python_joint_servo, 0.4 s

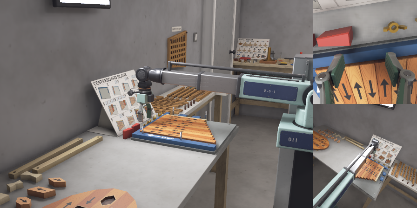R joints 87 93 159 159 0 -93 10, 85 -775 932, 0 0 -100, -99 13 0, 64. Torso joints 634. Base. Camera 1554 -31 1440, -88 -41 -26, -42 91 0
arm.servo_j([1.525, 1.616, 0.159, 0.159, -0.002, -1.621, 0.177])
arm.gripper.move(0.064)
torso.move(0.634)
base.move(0.000, 0.000, 0.000)

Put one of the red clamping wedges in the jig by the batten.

arm.servo_j([1.473, 1.615, 0.175, 0.175, 0.005, -1.615, 0.247])
